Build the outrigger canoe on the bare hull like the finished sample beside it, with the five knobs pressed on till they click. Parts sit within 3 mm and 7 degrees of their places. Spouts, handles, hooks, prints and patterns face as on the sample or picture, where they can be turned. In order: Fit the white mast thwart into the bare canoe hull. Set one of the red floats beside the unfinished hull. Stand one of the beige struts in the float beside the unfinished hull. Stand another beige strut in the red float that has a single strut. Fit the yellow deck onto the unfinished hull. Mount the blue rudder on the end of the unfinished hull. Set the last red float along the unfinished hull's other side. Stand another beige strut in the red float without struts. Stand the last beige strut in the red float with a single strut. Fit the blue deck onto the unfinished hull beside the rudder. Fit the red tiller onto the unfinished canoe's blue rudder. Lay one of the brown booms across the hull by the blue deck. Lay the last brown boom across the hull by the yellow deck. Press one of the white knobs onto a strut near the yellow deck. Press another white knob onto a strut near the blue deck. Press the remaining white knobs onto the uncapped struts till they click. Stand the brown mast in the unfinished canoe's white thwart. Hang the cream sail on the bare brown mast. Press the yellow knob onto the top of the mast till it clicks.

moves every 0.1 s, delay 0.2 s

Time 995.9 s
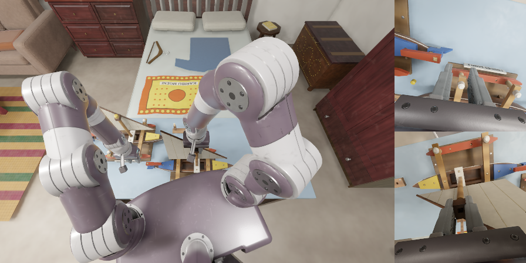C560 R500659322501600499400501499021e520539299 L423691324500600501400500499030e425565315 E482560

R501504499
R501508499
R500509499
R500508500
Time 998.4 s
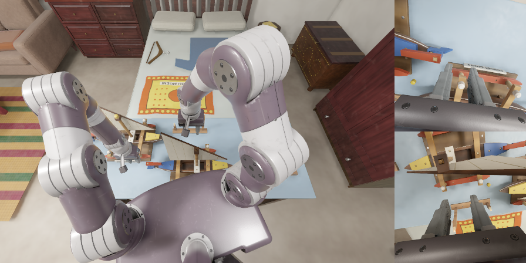C560 R493654346501600498400501499037e515543313 L423692324500600501400500499030e425565315 E482560

R487529540
R482530537
R475530530
R466526514
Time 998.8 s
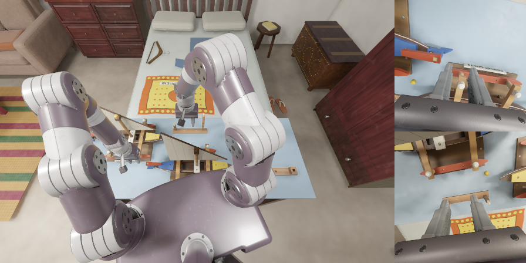C560 R487667363501600498400501499037e508557329 L423691324500600501400500499030e425565315 E482560

R459522497
R459523485
R464528480
R473538483
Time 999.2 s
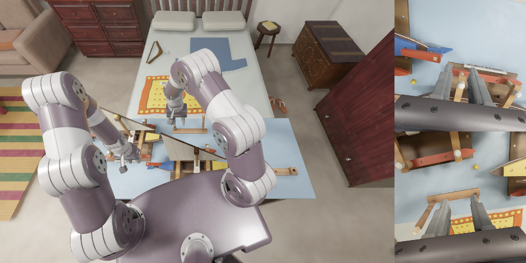C560 R472678367501600499400501499037e496568332 L423691323500600501400500499030e425565314 E482560

R483547489
R491551494
R497551497
R500547498
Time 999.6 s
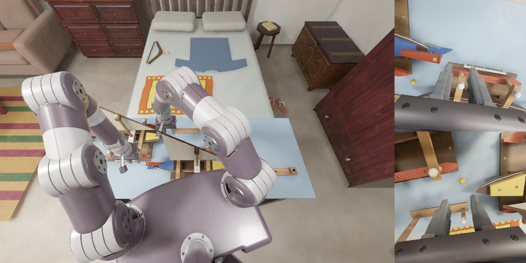C560 R461696362501600499400501499037e487583334 L423691324500600501400500499030e425565315 E482560

R501541498
R501532498
R501523499
R501512499
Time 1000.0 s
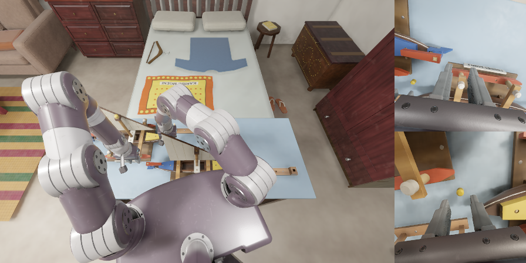C560 R461713361501600499400501499037e485596336 L423691324500600501400500499030e425565314 E482560

hold
hold
hold
hold
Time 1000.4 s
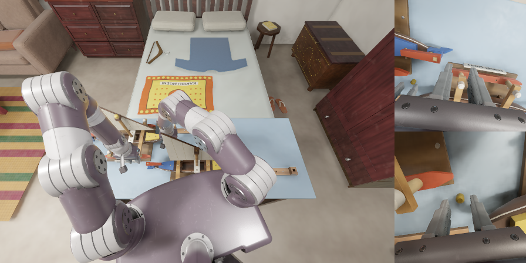C560 R461720361501600499400501499037e484602336 L423692324500600501400500499030e425565315 E482560

hold
hold
R501499500
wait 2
R501500499
hold
R501503499
R501510499
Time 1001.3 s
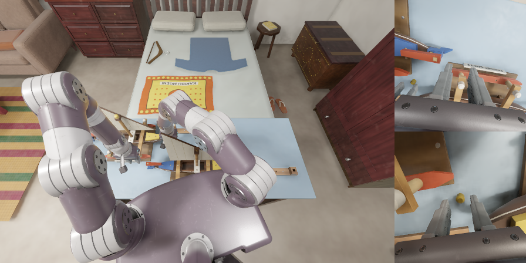C560 R461720361500600499400500499037e484602337 L423692324500600501400500499030e425565315 E482560

R501514499
R501514499
R501510500
R501506500
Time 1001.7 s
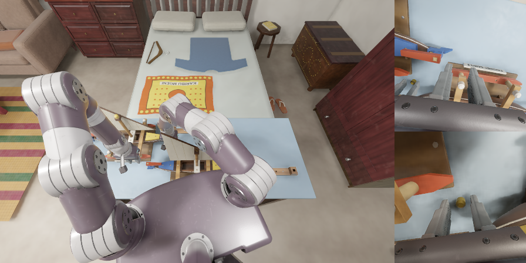C560 R461725361501600499400501499037e484606337 L423692324500600501400500499030e425565315 E482560

hold
R501500499
R501499499500500500463
hold
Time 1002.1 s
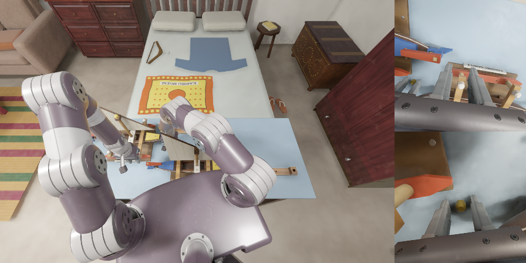C560 R461727361501600499400501499037e484609337 L423692324500600501400500499030e425565314 E482560

hold
hold
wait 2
R501488499
R502475500
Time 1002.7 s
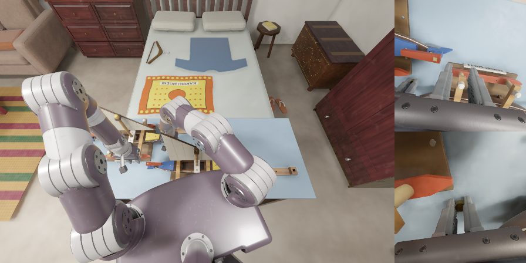C560 R461727361501600499400501499016e484609337 L423692324500600501400500499030e425565315 E482560

R507465501
R513459502
R521456504
R530459506
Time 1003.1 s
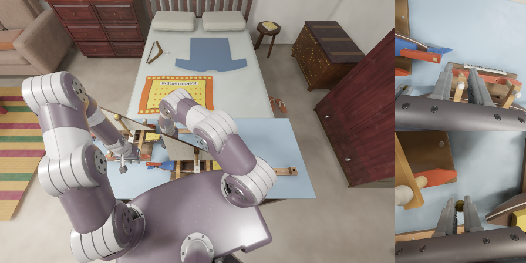C560 R464713362500600500400500499016e487595337 L423692324500600500400500499030e425565315 E482560

R536464508
R540468510
R544471510
R545474510
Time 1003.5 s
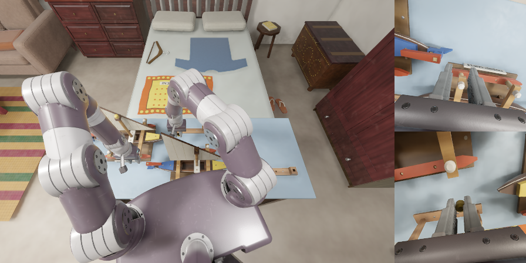C560 R476699365500600500400500499016e494582338 L423692324500600500400500499030e425565315 E482560

R545475510
R545474508
R542471502
R538468495
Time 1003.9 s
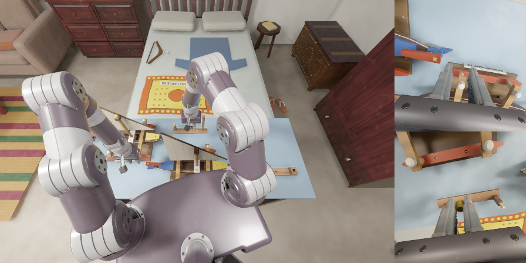C560 R494687370499600499400499499016e508571339 L423692323500600500400500499030e425565315 E482560

R528466482
R516465469
R504468461
R494472457
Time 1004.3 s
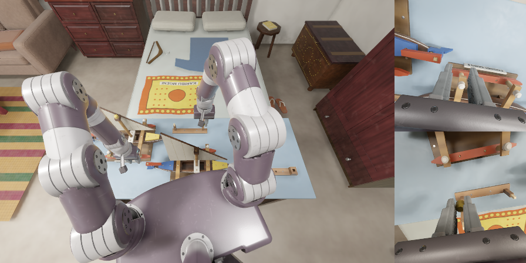C560 R509672363500600500400500499016e520554329 L423692323500600500400500499030e425565314 E482560

R490474456
R489475455
R488476455
R488477455
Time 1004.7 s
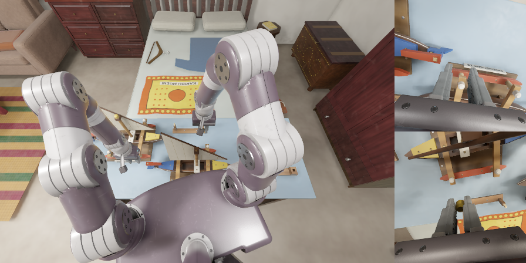C560 R506660344501600500400501499016e521543312 L423692324500600500400500499030e425565315 E482560

R489480458
R490485463
R493495473
R495502482
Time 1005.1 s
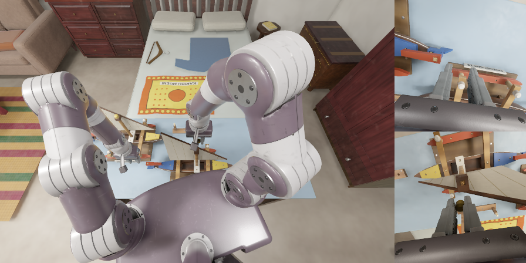C560 R501652327501600500400501499016e524536297 L423691324500600501400500499030e425565315 E482560

R498503490
hold
hold
R500499499
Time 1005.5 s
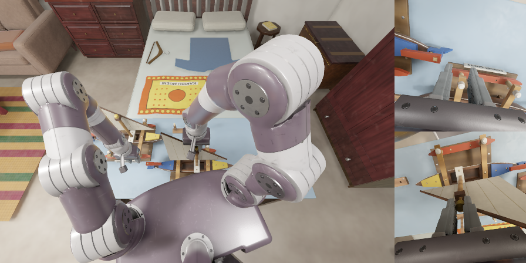C560 R500653322501600499400501499016e524536295 L423692324500600500400500499030e425565315 E482560

R500500499
R500503499
R500506499
R500506499
R500505499
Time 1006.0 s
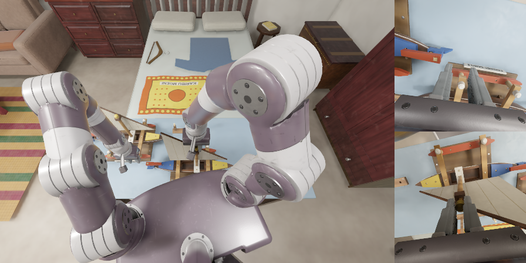C560 R499654322501600499400501499016e523537296 L423691324500600501400500499030e425565315 E482560

R501504499
R501503498
hold
R501500499
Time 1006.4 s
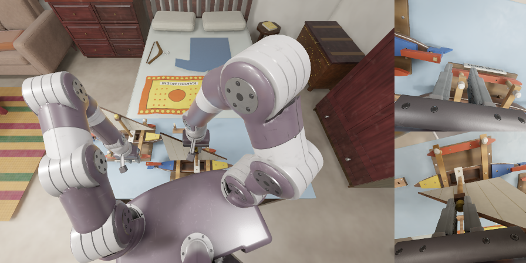C560 R499656322501600499400501499016e522538298 L423692324500600501400500499030e425565315 E482560

hold
hold
R501505499
R501510499
R501512498
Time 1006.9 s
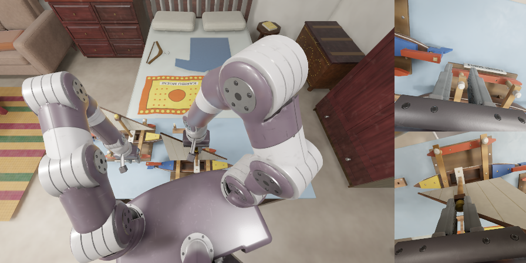C560 R499657322501600499400501499016e521538298 L423692324500600501400500499030e425565315 E482560

R502516498
R503517498
hold
hold
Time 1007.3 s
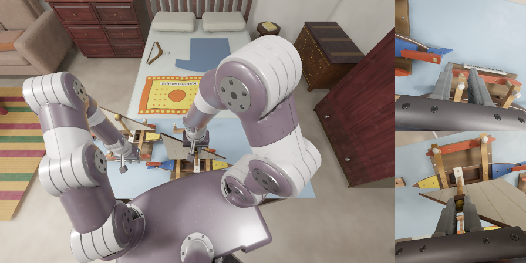C559 R499658323500600501400500499017e521539300 L423692324500600501400500499030e425565316 E482560

hold
R503509499
R503502498498499499513
R502500499
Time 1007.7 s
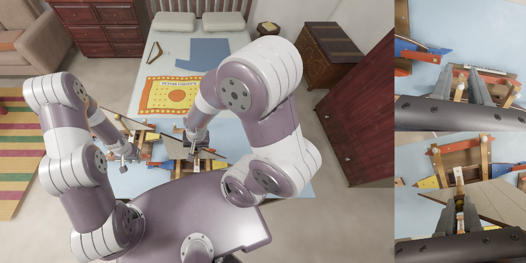C560 R499658323500600501400500499016e521539300 L423692324500600501400500499030e425565316 E482560

hold
hold
R501497498
R502487500
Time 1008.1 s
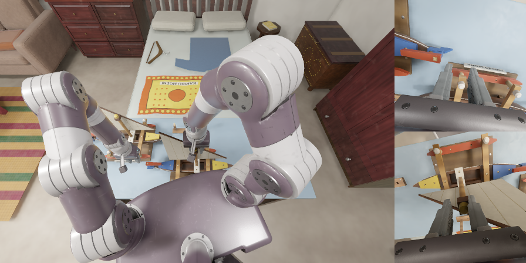C560 R500658322501600499400501498030e521538298 L423691324500600500400500499030e425565315 E482560

R504477504
R512478514
R522485524500500500540
R530492528
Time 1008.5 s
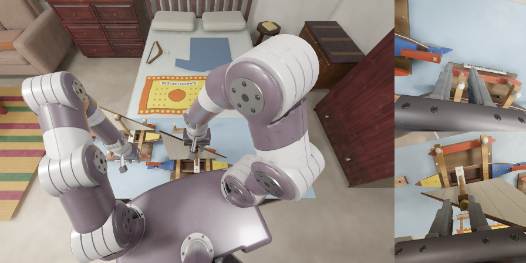C560 R500652323500600499400500498030e524536295 L423691324500600501400500499030e425565315 E482560

R537497526
R543498516
R545498505
R542499497
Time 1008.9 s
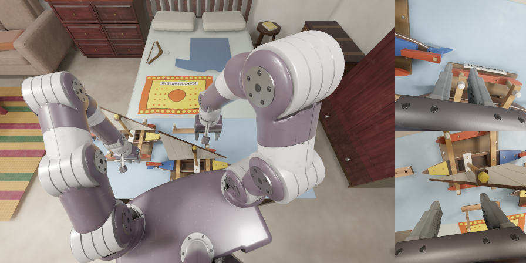C560 R514648335499600498400499498070e531535296 L423692324500600500400500499030e425565315 E482560

R537499494
R528499494
R519500495
R510500497
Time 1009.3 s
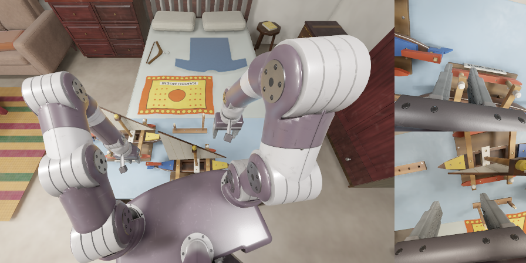C560 R531648335499600499400499498070e535534294 L422691324500600501400500499030e425565315 E482560

hold
hold
hold
hold
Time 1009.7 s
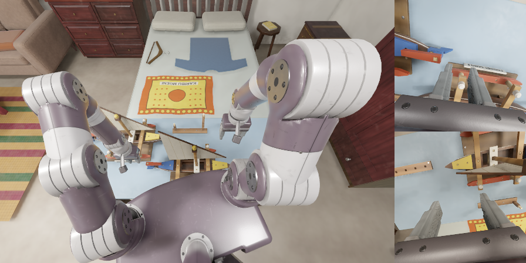C560 R534648334500600499400500498070e535534293 L423691324500600500400500499030e425565315 E482560

hold
R501500498
hold
hold
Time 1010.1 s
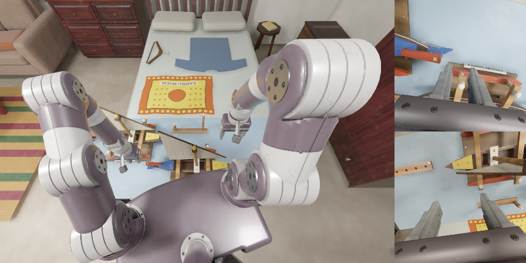C560 R534648334500600499400500498070e535534293 L423691324500600501400500499030e425565315 E482560

hold
hold
hold
hold
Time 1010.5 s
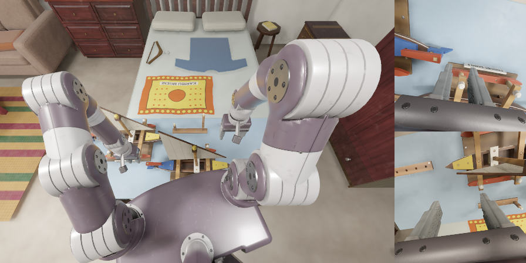C560 R535648334500600499400500498070e535534293 L423691324500600501400500499030e425565315 E482560

done
